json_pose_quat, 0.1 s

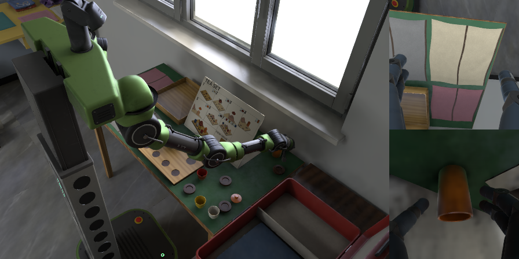R 809 -239 58, 32 47 -82, -82 57 0, 72, tips 0 -45 145, 12 44 147, -12 44 147. L 268 621 224, 0 0 -100, -9 100 0, 126, tips 0 75 145, 12 -74 147, -12 -74 147. Base. Camera -243 -979 1338, 42 59 -69, 81 -58 0
{"right": {"position": [0.809, -0.239, 0.058], "rotation": [0.265, -0.444, 0.844, 0.141], "gripper": 0.072, "thumb": [0.000, -0.045, 0.145], "index": [0.012, 0.044, 0.147], "middle": [-0.012, 0.044, 0.147]}, "left": {"position": [0.268, 0.621, 0.224], "rotation": [0.000, 0.043, -0.999, 0.001], "gripper": 0.126, "thumb": [0.000, 0.075, 0.145], "index": [0.012, -0.074, 0.147], "middle": [-0.012, -0.074, 0.147]}, "base": [0.000, 0.000, 0.000]}

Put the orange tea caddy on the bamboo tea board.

{"right": {"position": [0.809, -0.238, 0.057], "rotation": [0.265, -0.444, 0.844, 0.140], "thumb": [0.000, -0.046, 0.145]}, "left": {"position": [0.267, 0.621, 0.224]}}
